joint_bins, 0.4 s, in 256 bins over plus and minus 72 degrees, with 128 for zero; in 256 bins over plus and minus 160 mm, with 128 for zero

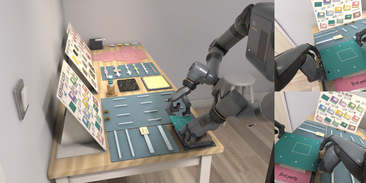R joints 20 49 -67 127 6 -59 86, 417 -11 44, -8 35 -93, 99 11 -5, 16, tips 17 24 107, 26 69 109, 6 44 74, -13 40 66. L joints 49 79 -110 139 -14 -61 146, 374 150 43, 9 -36 -93, -92 -38 6, 17, tips 18 -24 108, 26 -70 109, 6 -44 75, -13 -41 67. Torso joints 692. Base. Camera 514 1028 649, 7 -90 -42, -100 -6 -3

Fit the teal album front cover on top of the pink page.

130 128 128 132 141 118 128 43 128 128 128 128 128 128 128 128 128 128 128 128 130 132 128 132 141 136 122 44 128 128 128 128 128 128 128 128 128 128 128 128 128 128 128 128
